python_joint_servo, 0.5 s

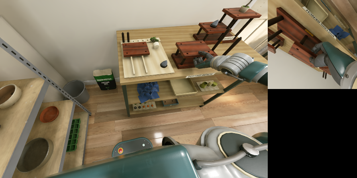R joints 66 104 -83 115 -127 23 41, 506 -495 933, 100 -7 4, 4 -2 -100, 15, tips 16 45 122, 23 75 125, 7 75 124, -10 43 56, -22 42 51. Torso joints 596. Base. Camera 118 -19 1302, 52 -10 -85, -20 -98 0
arm.servo_j([1.156, 1.813, -1.440, 1.999, -2.217, 0.409, 0.719])
arm.gripper.move(0.015)
arm.move_thumb(0.016, 0.045, 0.122)
arm.move_index(0.023, 0.075, 0.125)
arm.move_middle(0.007, 0.075, 0.124)
arm.move_ring(-0.010, 0.043, 0.056)
arm.move_little(-0.022, 0.042, 0.051)
torso.move(0.596)
base.move(0.000, 0.000, 0.000)

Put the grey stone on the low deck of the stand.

arm.servo_j([1.157, 1.812, -1.441, 1.999, -2.220, 0.409, 0.720])
arm.gripper.move(0.072)
arm.move_thumb(0.015, 0.007, 0.124)
arm.move_index(0.023, 0.097, 0.125)
arm.move_middle(0.006, 0.097, 0.125)
arm.move_ring(-0.010, 0.041, 0.063)
arm.move_little(-0.021, 0.040, 0.056)
